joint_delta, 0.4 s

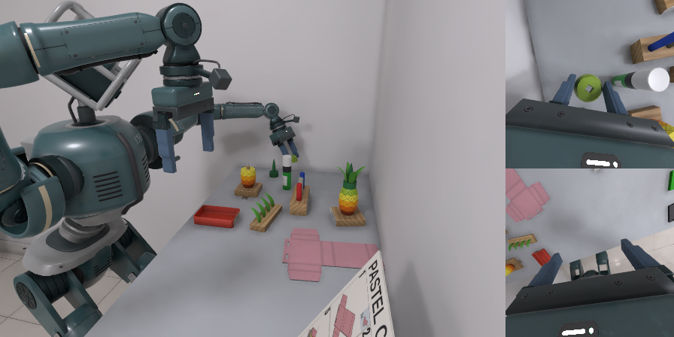R joints 147 24 -115 85 -40 98 -126, 402 -107 358, 0 0 -100, 0 -100 0, 110. L joints 75 105 -77 79 113 -65 -42, 358 658 102, 48 -10 -87, -23 -97 -1, 51. Torso joints 254. Base. Camera 730 -563 535, -39 85 -35, 92 40 -3

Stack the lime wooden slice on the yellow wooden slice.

L531596520619582348264496 B500500500
